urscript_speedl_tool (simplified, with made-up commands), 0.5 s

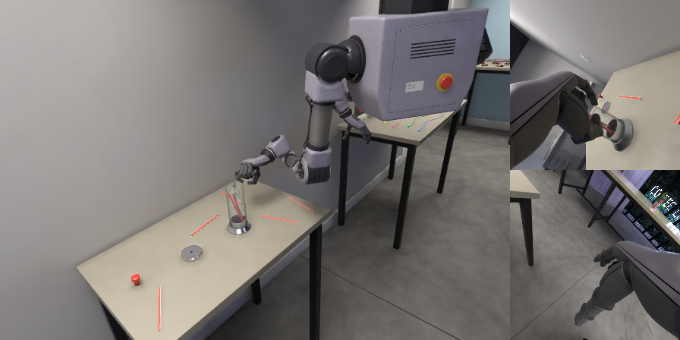R 471 629 1539, -2 100 6, 92 4 -38, 96, tips 15 -12 123, 26 105 124, 5 106 125, -16 106 122, -40 102 103. L -87 627 1131, -30 80 -52, 83 49 27, 6, tips 15 -31 108, 22 -62 110, 5 -43 74, -11 -40 66, -27 -38 59. Base. Camera 763, -3 45 89, 100 8 0

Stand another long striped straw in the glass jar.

right: speedl(in_tool([0.000, 0.000, 0.000, 0.00, 0.00, 0.00]), a=5)
right: rq_move(0)
right: set_thumb([0.000, 0.000, 0.000])
right: set_index([0.000, 0.000, 0.000])
right: set_middle([0.000, 0.000, 0.000])
right: set_ring([0.000, 0.000, 0.000])
right: set_little([0.000, 0.000, 0.000])
left: speedl(in_tool([0.080, 0.039, 0.046, -0.49, 0.23, -0.48]), a=5)
left: rq_move(238)
left: set_thumb([0.000, 0.000, 0.000])
left: set_index([0.000, 0.000, 0.000])
left: set_middle([0.000, 0.000, 0.000])
left: set_ring([0.000, 0.000, 0.000])
left: set_little([0.000, 0.000, 0.000])
set_base([0.000, 0.000, 0.000])
